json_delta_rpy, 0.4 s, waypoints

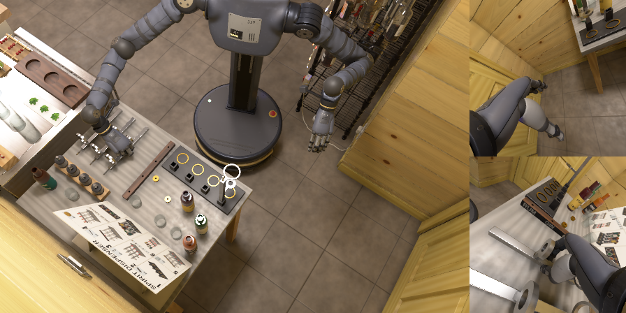R 564 -381 16, 0 0 -100, 39 92 0, 9, tips 15 34 123, 24 58 125, 6 58 124, -10 42 56, -20 38 54. L 394 347 145, 0 0 -100, -100 0 0, 96, tips 15 12 123, 21 -106 124, 4 -106 125, -13 -107 122, -28 -104 102. Base. Camera 1155 137 1463, -42 -5 -91, -21 98 4

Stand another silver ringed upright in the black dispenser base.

{"right": {"position": {"x": 1.9, "y": 7.8, "z": 20.0}, "rotation": {"roll": -0.5, "pitch": -1.3, "yaw": 0.1}, "grip": 0.00, "thumb": {"thumb_x": 9.0, "thumb_y": 50.0, "thumb_z": -35.2}, "index": {"index_x": -6.0, "index_y": -28.9, "index_z": -16.0}, "middle": {"middle_x": -1.9, "middle_y": -26.1, "middle_z": -17.1}, "ring": {"ring_x": -0.6, "ring_y": -0.4, "ring_z": 0.1}, "little": {"little_x": 0.7, "little_y": 0.3, "little_z": 0.4}}, "base": {"forward": -0.1, "left": 0.0, "turn_left": 0.0}}
